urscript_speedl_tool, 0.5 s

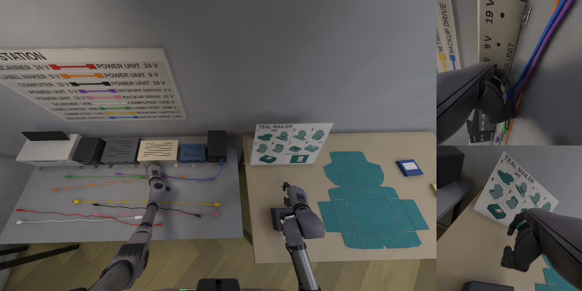R 334 768 74, 2 100 10, 19 -10 98, 13, tips 16 27 108, 23 66 110, 5 43 74, -11 40 66, -27 37 59. L -428 931 228, -66 74 16, -8 15 -99, 5, tips 14 -32 108, 22 -60 109, 5 -44 74, -11 -40 66, -27 -38 60. Base. Head 0 66. Camera 934, 0 91 41, 100 0 0

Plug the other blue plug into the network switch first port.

speedl(in_tool([0.000, 0.000, 0.000, 0.00, 0.00, 0.00]), a=5) # right
rq_move(222) # right
set_thumb([0.000, 0.000, 0.000]) # right
set_index([0.000, 0.000, 0.000]) # right
set_middle([0.000, 0.000, 0.000]) # right
set_ring([0.000, 0.000, 0.000]) # right
set_little([0.000, 0.000, 0.000]) # right
speedl(in_tool([0.000, 0.000, 0.000, 0.00, 0.00, 0.00]), a=5) # left
rq_move(255) # left
set_thumb([0.008, -0.051, -0.029]) # left
set_index([-0.004, 0.040, -0.031]) # left
set_middle([0.000, 0.000, -0.011]) # left
set_ring([0.000, 0.000, -0.010]) # left
set_little([0.000, 0.000, -0.009]) # left
set_base([0.000, 0.000, 0.000])
set_head([0.00, 0.00])
